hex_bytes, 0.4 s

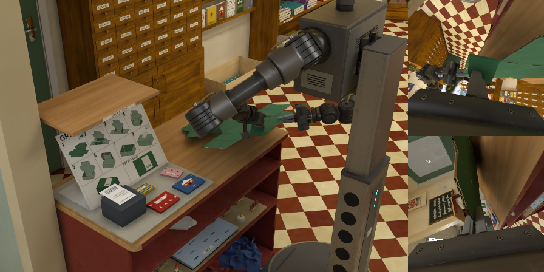R 325 1084 2039, -98 17 4, 16 98 -14, 3. L 224 1041 1916, 46 66 59, -84 12 53, 0. Base. Camera 1213, 0 50 87, 100 0 0

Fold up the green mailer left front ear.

800800800800800800FFF7E17EA892800800800FFB800800800
